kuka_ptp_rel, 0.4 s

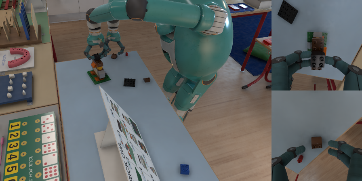R joints 72 72 -74 125 73 -75 116, 370 -230 37, 1 0 -100, 72 -69 1, 56, tips 0 -37 135, 12 36 136, -12 36 136. L joints 120 21 -107 71 -64 65 77, 504 -60 125, 1 0 -100, 98 18 1, 26, tips 0 24 129, 12 -19 130, -12 -19 130. Torso joints 452. Base. Camera 664 995 804, -26 -71 -65, -95 32 3

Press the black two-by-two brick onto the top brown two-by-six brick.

R: GRIP(55.4)
L: PTP_REL {A1 -0.38, A2 -0.56, A3 -0.08, A4 -0.62, A5 -0.14, A6 -0.15, A7 -0.05}
L: GRIP(10.7)
